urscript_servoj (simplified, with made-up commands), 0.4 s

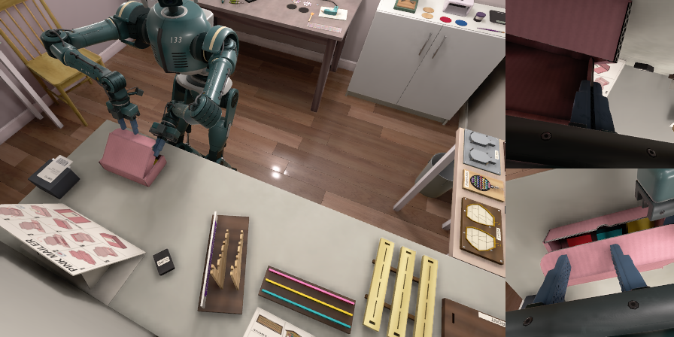R joints 99 20 -98 107 87 -82 84, 422 -21 151, 17 0 -99, -5 100 0, 50. L joints 89 20 -132 127 4 -104 133, 448 106 93, 94 8 -33, -9 100 -3, 1. Torso joints 372. Base. Camera 868 756 976, -50 -24 -83, -45 89 1
right: servoj([1.7311, 0.3546, -1.7140, 1.8653, 1.5210, -1.4279, 1.4666])
right: rq_move(138)
left: servoj([1.5470, 0.3574, -2.2964, 2.2183, 0.0628, -1.8080, 2.3126])
left: rq_move(252)
set_torso([0.372])
set_base([0.000, 0.000, 0.0000])

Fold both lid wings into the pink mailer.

right: servoj([1.7079, 0.3364, -1.7268, 1.8584, 1.4921, -1.4102, 1.4836])
left: servoj([1.5461, 0.3583, -2.2984, 2.2186, 0.0583, -1.8087, 2.3161])
left: rq_move(255)
set_base([0.000, 0.000, -0.0001])
